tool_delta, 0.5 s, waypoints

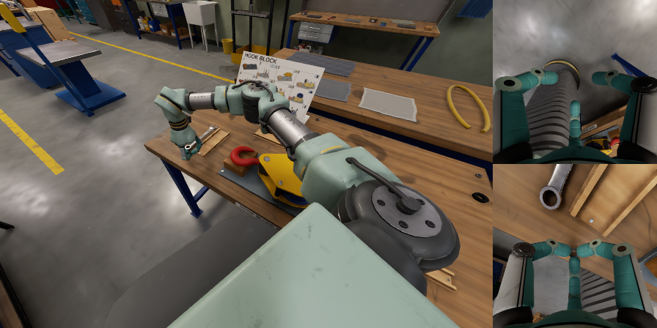R -234 508 474, -1 100 0, 86 0 -50, 11, tips 0 -15 132, 11 6 132, -12 6 132. L -560 307 -12, 1 100 0, -67 0 74, 57, tips 0 36 138, 32 -18 138, -32 -18 138. Base. Head -37 50. Camera 1361, 0 77 64, 100 0 0

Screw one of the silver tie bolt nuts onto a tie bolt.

R579593450500500423489t500504498i494496496m506496496 L499500500500500500499t500500500i500500500m499500500 B500500500 E500500
